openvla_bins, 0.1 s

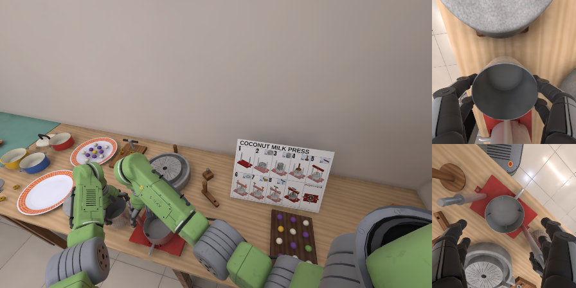R -233 252 697, -1 72 69, -90 30 -32, 126, tips 18 -72 147, 18 72 146, -18 73 147, -18 -72 147. L -436 287 812, -1 72 69, 39 -63 67, 88, tips 19 53 148, 18 -50 147, -18 -50 147, -18 52 147. Base. Camera 848, 0 -72 -69

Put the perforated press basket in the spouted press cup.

133 113 121 128 131 131 255 128 128 128 128 128 128 128 128 128 128 128 128 126 121 117 128 122 124 148 128 128 128 128 128 128 128 128 128 128 128 128 128 128 128
